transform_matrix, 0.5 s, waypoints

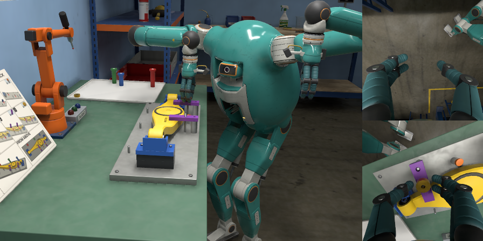R 343 -29 900, -1 -1 -100, 86 50 -1, 37, tips 0 -27 145, 12 26 147, -12 27 146. L 296 464 1034, 0 -1 -100, -76 -65 1, 59, tips 0 39 145, 12 -38 147, -12 -38 147. Base. Camera 1323 1058 1330, -62 -71 -34, -76 65 3
right matrix: -0.503 0.864 -0.008 0.343 0.864 0.503 -0.006 -0.029 -0.001 -0.010 -1.000 0.900; gripper: 0.037; thumb: 0.000 -0.027 0.145; index: 0.012 0.026 0.147; middle: -0.012 0.027 0.146
left matrix: 0.654 -0.756 -0.002 0.296 -0.756 -0.654 -0.013 0.464 0.008 0.010 -1.000 1.034; gripper: 0.059; thumb: 0.000 0.039 0.145; index: 0.012 -0.038 0.147; middle: -0.012 -0.038 0.147
base: 0.000 0.000 0.000

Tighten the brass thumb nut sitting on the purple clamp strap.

right matrix: -0.998 -0.058 -0.004 0.343 -0.058 0.998 -0.005 -0.029 0.005 -0.004 -1.000 0.901; index: 0.012 0.027 0.147
left gripper: 0.061; thumb: 0.000 0.040 0.145; index: 0.012 -0.039 0.147
